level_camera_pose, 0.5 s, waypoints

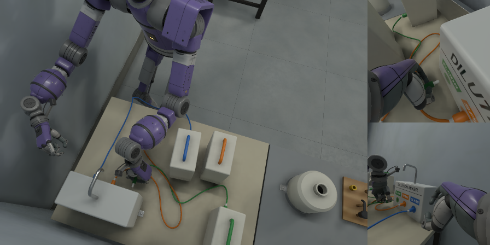R -423 940 285, 60 69 -40, 7 -55 -83, 12, tips 18 28 106, 18 66 107, 7 43 74, -10 40 66. L -151 1019 187, -46 88 -15, -88 -42 24, 3, tips 18 -34 106, 18 -58 108, 7 -46 63, -10 -43 56. Base. Camera 1840, 5 91 41, 100 -5 0
R394735321560569460507445417012t500500500i500500500m500500500r500500500 L462755297454588485412458524003t500500500i500500500m500500500r500500500 B500500500

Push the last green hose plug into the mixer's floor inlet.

Ri500499500 L462755296454588485412458524000t501492496i502509495m500501500
